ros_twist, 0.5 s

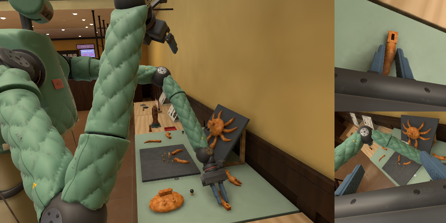R 586 -232 1520, 36 82 -45, 79 -52 -32, 110. L 812 -234 878, 15 -69 -71, -98 -21 0, 22. Camera 527 -973 1469, 9 97 -24, 99 -11 -6

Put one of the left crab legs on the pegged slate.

right_twist: {linear: {x: 0.000, y: 0.000, z: 0.000}, angular: {x: 0.00, y: 0.00, z: 0.00}}
right_gripper: {position: 0.110}
left_twist: {linear: {x: 0.000, y: 0.000, z: 0.030}, angular: {x: 0.00, y: 0.00, z: 0.00}}
left_gripper: {position: 0.018}
